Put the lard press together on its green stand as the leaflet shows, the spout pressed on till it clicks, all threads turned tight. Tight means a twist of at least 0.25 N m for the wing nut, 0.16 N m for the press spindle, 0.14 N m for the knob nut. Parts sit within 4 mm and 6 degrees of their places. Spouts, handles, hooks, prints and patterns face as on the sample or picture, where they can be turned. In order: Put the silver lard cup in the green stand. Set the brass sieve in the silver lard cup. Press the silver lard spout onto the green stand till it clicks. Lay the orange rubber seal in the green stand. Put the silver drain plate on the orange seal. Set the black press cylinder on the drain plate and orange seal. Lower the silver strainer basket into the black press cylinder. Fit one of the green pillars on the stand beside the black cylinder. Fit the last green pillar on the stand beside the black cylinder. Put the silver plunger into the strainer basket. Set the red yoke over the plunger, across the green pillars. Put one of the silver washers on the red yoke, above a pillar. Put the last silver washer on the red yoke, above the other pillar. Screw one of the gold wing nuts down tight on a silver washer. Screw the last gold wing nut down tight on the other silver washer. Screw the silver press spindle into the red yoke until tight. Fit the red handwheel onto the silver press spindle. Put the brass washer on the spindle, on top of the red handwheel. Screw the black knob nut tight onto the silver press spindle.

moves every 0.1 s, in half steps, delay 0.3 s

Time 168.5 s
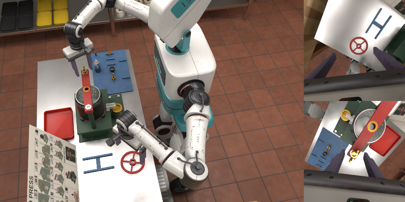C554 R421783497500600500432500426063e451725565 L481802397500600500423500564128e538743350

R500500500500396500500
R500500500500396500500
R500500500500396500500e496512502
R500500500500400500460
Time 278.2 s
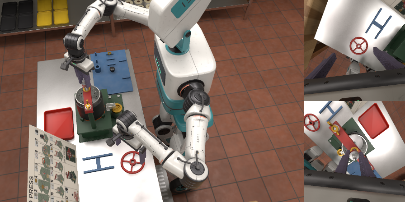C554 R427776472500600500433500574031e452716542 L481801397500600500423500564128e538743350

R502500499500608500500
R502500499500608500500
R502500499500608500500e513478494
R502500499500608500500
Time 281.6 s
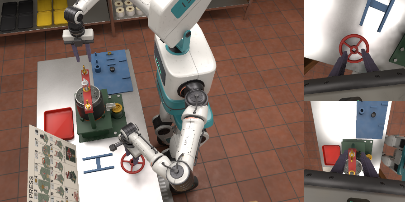C554 R422772509500600500600500507044e464706574 L481840407500600500438500578048e528754352

R489552590e519536559
R490558583e516548556
R490570572e511558550
R491582560
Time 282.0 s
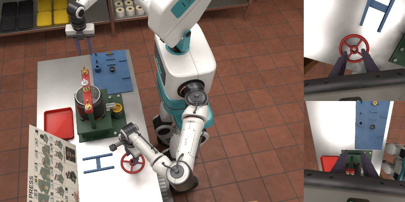C554 R420783529500600500600500507044e469714589 L481840407500600500438500578048e528754352

R494590542
R497590528e497550519
R499574513
R500550504
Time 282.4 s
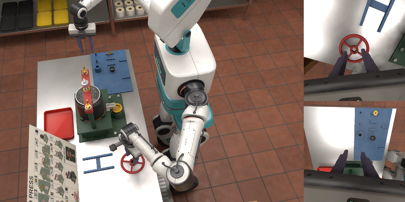C554 R418799544500600500600500507044e471726598 L481840407500600500438500578048e528754352

R500524500
hold
hold
hold
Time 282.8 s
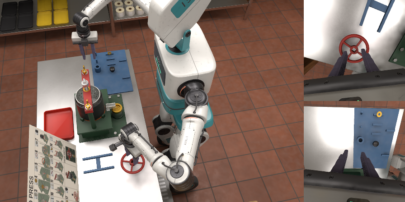C554 R418814547500600500600500507044e470732599 L481840407500600500438500578048e528754352

R500500500
L500502500
L500512500
L502522499
L502534499
L500540500
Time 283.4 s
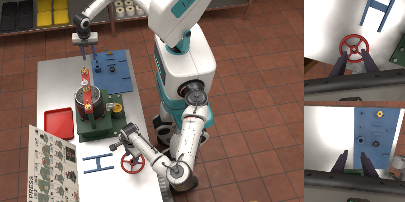C554 R418814547500600500600500507044e470732599 L481840407500600500438500578048e528754352

L500534500
L500524500
L500512500
hold
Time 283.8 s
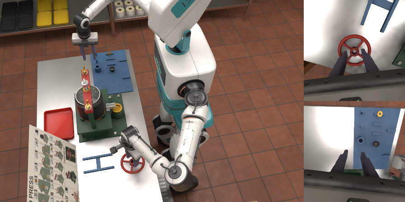C554 R418814547500600500600500507044e470732599 L481848407500600500438500578048e527757353

hold
L500500500500500500478
hold
hold
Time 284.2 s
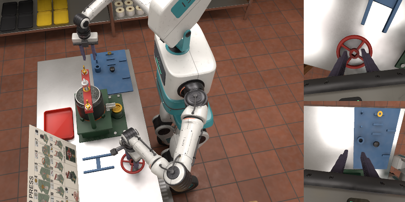C554 R418814547500600500600500507044e470732599 L481850407500600500438500578048e527757353

hold
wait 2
L500480500
L500456500
L497426503e508466494
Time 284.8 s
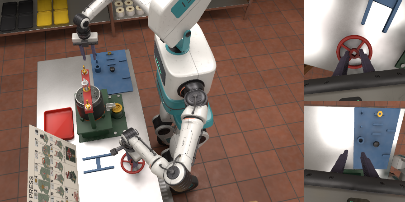C554 R418814547500600500600500507044e470732599 L481850407500600500438500578035e527757353

L494404507
L488394512500498500500
L484394518500496500500
L478396525
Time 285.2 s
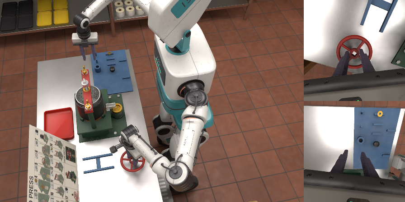C554 R418814547500600500600500507044e470732599 L481839407500600500438500578035e528752352

L473400534500496500500
L466406541500494500500
L459412546500494500500e438454529
L453418553500494500500e432452539
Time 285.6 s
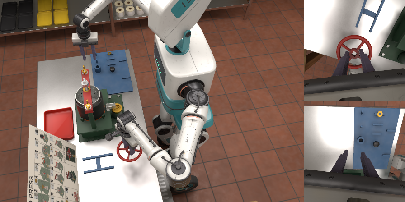C554 R418814547500600500600500507044e470732599 L477816412500600500436500577035e522744354

L451422558501492502500e429456548
L448428562501492502500e435458550
L445432563501492502500e436456558
L445432563500490500500
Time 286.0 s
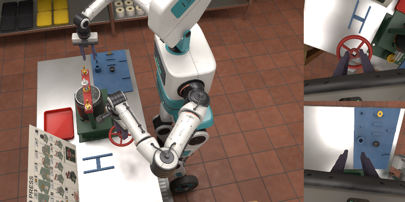C554 R418814547500600500600500507044e470732599 L468797423501600500432500574035e508735362

L445432563500490500500
R500500500 L446434565501492502500
L446432565501492502500
L446432565501492502500
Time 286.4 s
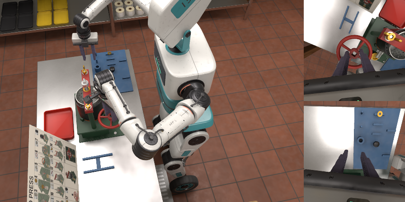C554 R418814547500600500600500507044e470732599 L456782436501600500427501569035e494726376

L445432563501492502500e469458583
L445432563501492502500e474460590
L445434563499490503500e479462597
L446438565499490503500e489456605
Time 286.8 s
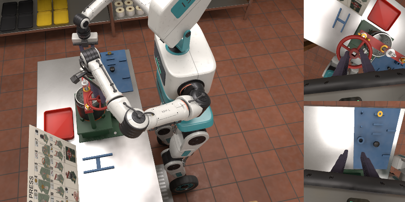C554 R417814547500600500600500507044e470732599 L444768451501600500423501564035e485718394

L446448561501492502500e494466607
L456484550501494502500e492494582
L467524534501494502500e489514544
L481544517e489520509
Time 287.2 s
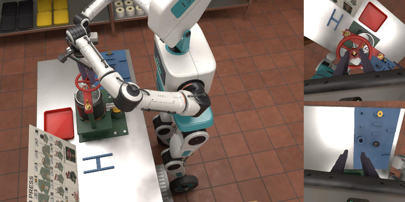C554 R417814547500600500600500507044e470732599 L433754465501600500419501559035e482710417

L493542503e491518489
L499524498e497510488
L500506500
hold
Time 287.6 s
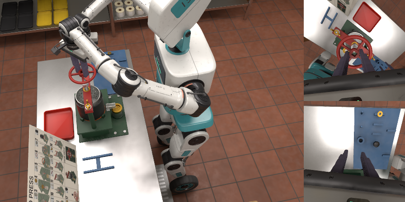C554 R417814547500600500600500507044e470732599 L427760472501600500417500556035e479713422

hold
L502508499498500501500
L502518499
L502522499
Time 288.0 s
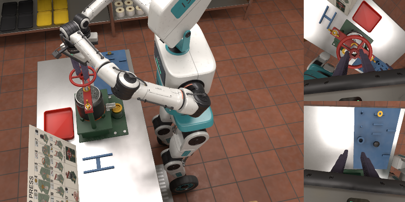C554 R418814547500600500600500507044e470732599 L427762472500600500417500556035e479714422

L500520500
L500518500
L500520500
L500520500
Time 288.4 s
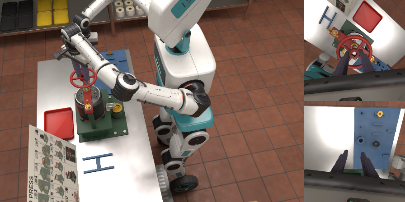C554 R417814547500600500600500507044e470732599 L427766472500600500417500556035e478716420

L502518499
L502510499
hold
hold
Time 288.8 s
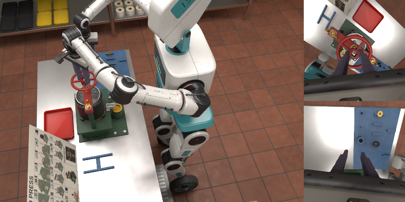C554 R418814547500600500600500507044e470732599 L427771472500600500417500556035e478718418

L501500502500500500512
hold
hold
hold
hold
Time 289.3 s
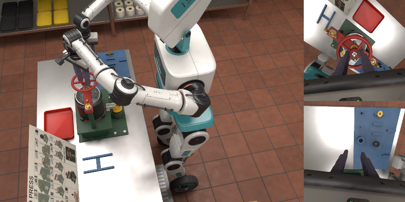C554 R418814547500600500600500507044e470732599 L427772472500600500417500556043e478718418

hold
R510506518500496500494 L499484498
R519514540500492500500 L501464497
R532524564500488500500 L507448491e512472503
R540530583500484500500e564544557 L515444478e517468488
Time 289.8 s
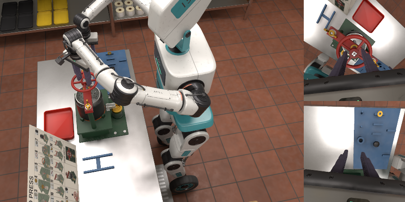C554 R418814547500600500600500508044e471733600 L427771472500600500417500556047e478718418

R544534592500482500500e576548559 L526462456e519478454
R545536594500482500500 L536490438e521490423
R547534593502482499500 L543512424
R546534591502482499500 L548524420
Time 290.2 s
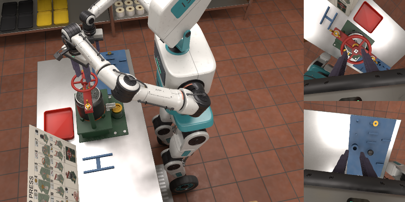C554 R425820562500600500598500518038e484741612 L429761468500600500417500556047e481712415

R542540582501484497500 L550528419
R533544566501488497500 L549528417e542514412
R518546540502492499500 L549528417e548516416
R507544516 L549528417e551520421
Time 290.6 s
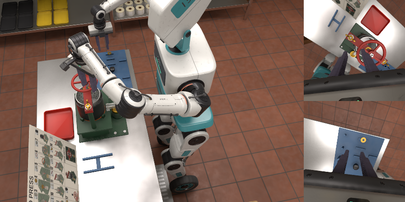C554 R435828582500600500595500531038e502750619 L439763452499600500417499556047e487714393

R502528504 L549528417e555524426
L549528417e557526431
L549528422e560528437
L544526426e559528446
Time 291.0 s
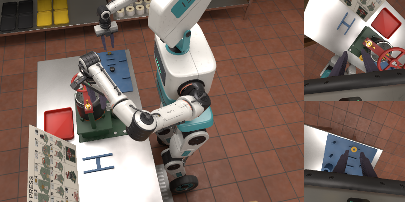C554 R439837590501600500593499536038e505751620 L449770434499600500417499556047e499718375

R500500500 L533520442e548524460
L524512461e533514475
L512506482
hold
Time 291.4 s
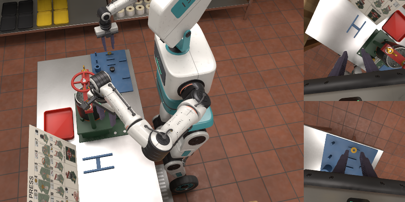C554 R439837590500600500593500536038e505751620 L459775417499600500417499556047e511724363

hold
hold
R498510501
R496522502498498501500
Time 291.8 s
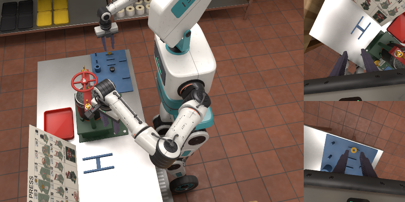C554 R439837590500600500593500536038e505751620 L462777413500600500417500556047e513725361

R496534502
R497540499
R499536498
R500524500
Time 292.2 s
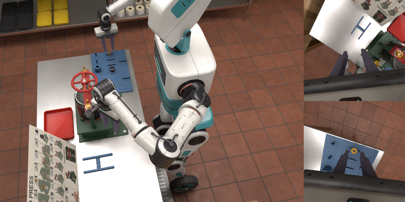C554 R439841590500600500593500537038e503751620 L462777413500600500417500556047e513725361

R500512500
hold
L500500500
R500502500500500500477
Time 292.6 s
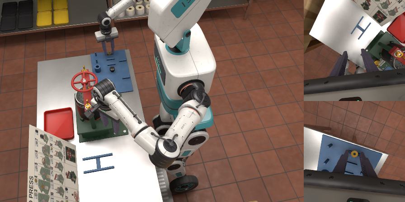C554 R438847590500600500593500537038e501750619 L462777413500600500417500556047e513725361

hold
hold
hold
hold
hold
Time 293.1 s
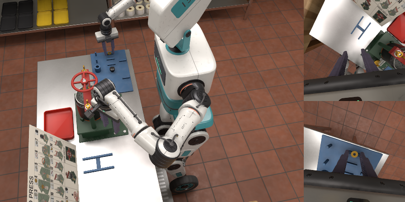C554 R438847590500600500593500537024e501750619 L462777413500600500417500556047e513725361

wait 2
R500482500
R499460498
R498432490500496500500
R498412479500490500500
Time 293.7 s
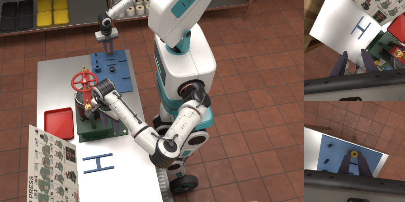C554 R438846590500600500593500537022e502750619 L462777413500600500417500556047e513725361

R497408462500484500500
R496414445500478500500
R493424429502470499500
R493434418501466497500
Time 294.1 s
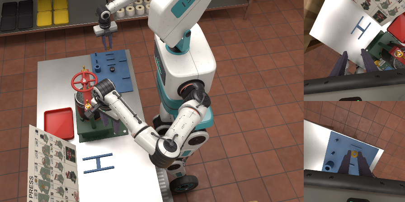C554 R438829585499600499590501543022e504750620 L462777413500600500417500556047e513725361

R493440414499464498500
R493442414497464499500
R492440412497464499500
R490440413500462500500
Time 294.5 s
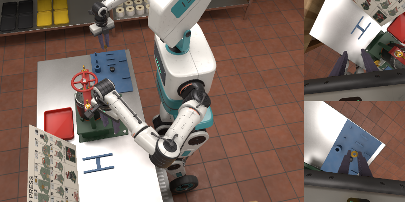C554 R436813568500600500577500564022e494745617 L462777413500600500417500556047e513725361

R490442413500462500500
R493442414499464498500
R493442414497464499500
R490442413498464501500
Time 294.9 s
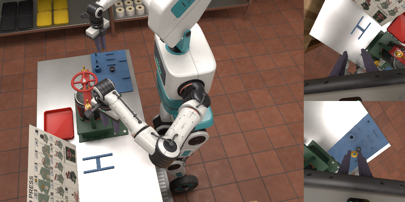C554 R434800549500600500556500583022e480737608 L462777413500600500417500556047e513725361

R490442413500464500500
R490442413500464500500
R490442413498464501500
R491442414498462501500e465460426
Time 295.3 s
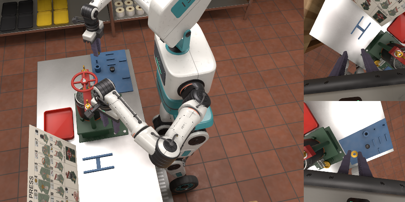C554 R432787530500600500531500595022e468728595 L462777413500600500417500556047e513725361

R493442414500462500500e470460421
R492442412500464500500e475462417
R491442414500464500500
R491442414498464501500
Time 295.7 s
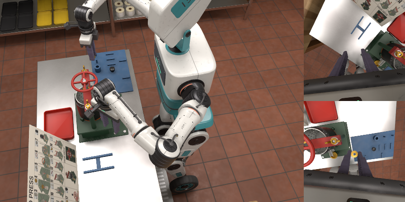C554 R430774511501600500503500600022e459720579 L462777413500600500417500556047e513725362

R493442414498464501500
R491442414499464503500
R491450414499464503500
R491464419500466500500
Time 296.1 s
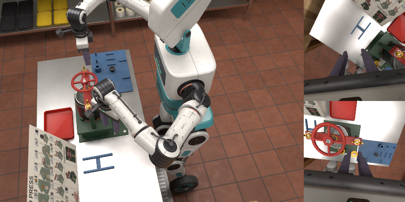C554 R429761492501600500475500597022e455713559 L462777413500600500417500556047e513725362

R492498436500474500500e504496433
R496532456498482501500
R498546479498490501500
R499544492
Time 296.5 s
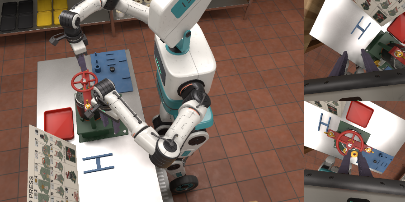C554 R427755475501600501452500588022e455710540 L462777413500600500417500556047e513725362

R497526499
hold
R500500500
hold
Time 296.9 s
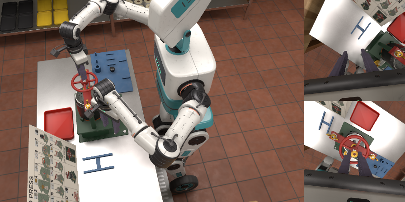C554 R426763472501600500448500586022e453714539 L462777413500600500417500556047e513725361

R502502499
R503510501
R503516501
R502518499
R502516499
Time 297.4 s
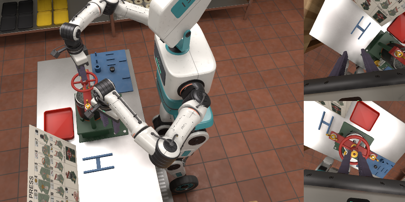C554 R427764472501600500449500586022e453715540 L462777413500600500417500556047e513725361

R500516500
R500516500
R500510500
hold
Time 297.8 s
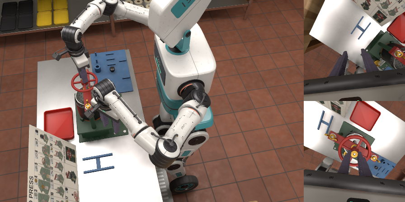C554 R427768472501600500449500586022e452716540 L462777413500600500417500556047e513725361

hold
R500502500501500502514
hold
hold
hold
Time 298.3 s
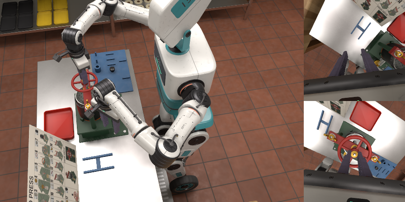C554 R427769472501600500449500586022e452717541 L462777413500600500417500556047e513725361

R500502500
hold
hold
hold
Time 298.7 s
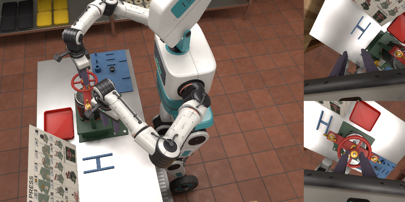C554 R427769472500600500449500586036e452717541 L462777413500600500417500556047e513725361

hold
R500480500
R502458504500498500510
R505442515500494500500e513472505
R508444534500490500500e514472522
R512476558500482500500e504490555
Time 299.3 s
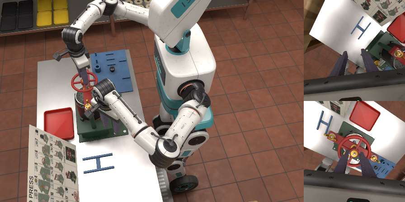C554 R427765472500600500448500586036e453715540 L462777413500600500417500556047e513725361

R516516576500476500500e497514582
R517546584499474498500e495528594
R517558584501474497500
R518562582502474499500
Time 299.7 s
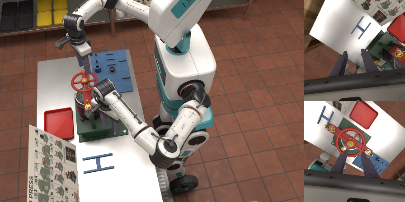C554 R430760483499600500438500578046e454713552 L462777413500600500417500556047e513725361

R518564582500474500500
R519564583500474500500
R519564583501474497500
R518564582501474497500e532538578
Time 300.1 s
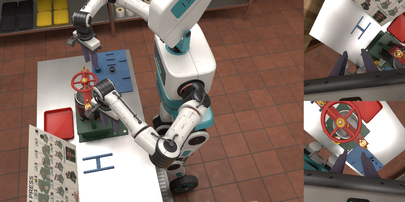C554 R434773502499600500423500564046e455722572 L462777413500600500417500556047e513725361

R518562582502474499500
R518562582502474499500
R516564582500474500500
R516564582500474500500
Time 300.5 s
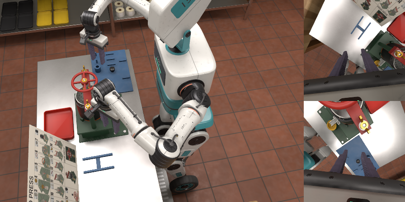C554 R438787520500600500412500548046e462731590 L462777413500600500417500556047e513725361

R519564583502474499500
R517568578502476499500
R516574572500478500500
R514582562500480500500
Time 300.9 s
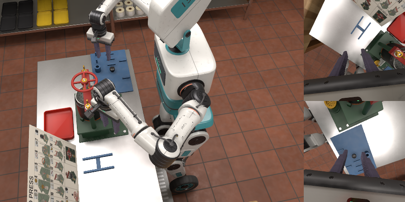C554 R442801538500600500404500529046e475741605 L462777413500600500417500556047e513725361

R512588552500484500500
R507594536500488500500
R503592523501492502500
R501574513
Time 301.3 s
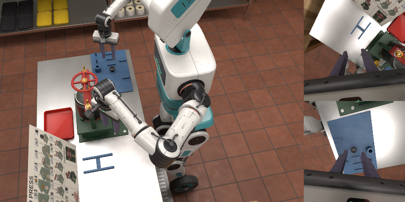C554 R445819552500600499401500514046e487748614 L462777413500600500417500556047e513725361

R502552504
R500526500
hold
hold
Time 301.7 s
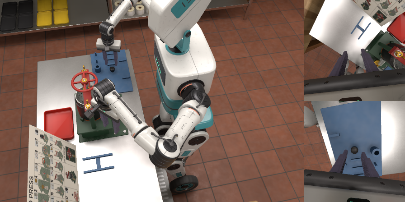C554 R446836555500600500401500511046e489751614 L462777413500600500417500556047e513725361

hold
R500500500
R500502500
R500510500e492494497
R499522498
R499534498500502500500
R502542499501502497500
